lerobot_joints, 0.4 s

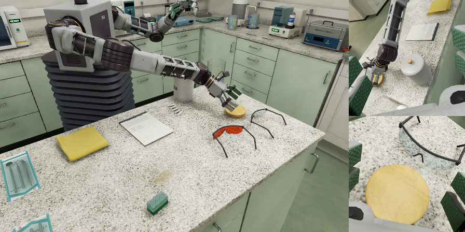R joints 89 32 -111 79 -153 53 94, 833 -208 65, 83 -18 -52, -20 -98 1, 112. L joints 54 38 -19 103 -64 89 -49, 522 117 393, -9 -91 -40, -97 18 -18, 112. Torso joints 327. Camera 696 -1199 608, -14 83 -54, 99 16 0
{"right_j1.pos": 88.9, "right_j2.pos": 31.8, "right_j3.pos": -111.0, "right_j4.pos": 78.7, "right_j5.pos": -152.9, "right_j6.pos": 52.6, "right_j7.pos": 93.6, "right_grip.pos": 100, "left_j1.pos": 53.7, "left_j2.pos": 38.1, "left_j3.pos": -19.2, "left_j4.pos": 103.0, "left_j5.pos": -63.8, "left_j6.pos": 89.1, "left_j7.pos": -48.6, "left_grip.pos": 100, "t1.pos": 327.1}

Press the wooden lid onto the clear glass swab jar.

{"right_j1.pos": 85.7, "right_j2.pos": 29.7, "right_j3.pos": -110.8, "right_j4.pos": 74.0, "right_j5.pos": -155.3, "right_j6.pos": 50.0, "right_j7.pos": 94.8, "right_grip.pos": 100, "left_j1.pos": 53.7, "left_j2.pos": 38.1, "left_j3.pos": -19.2, "left_j4.pos": 103.1, "left_j5.pos": -63.7, "left_j6.pos": 89.1, "left_j7.pos": -48.6, "left_grip.pos": 100, "t1.pos": 327.1}
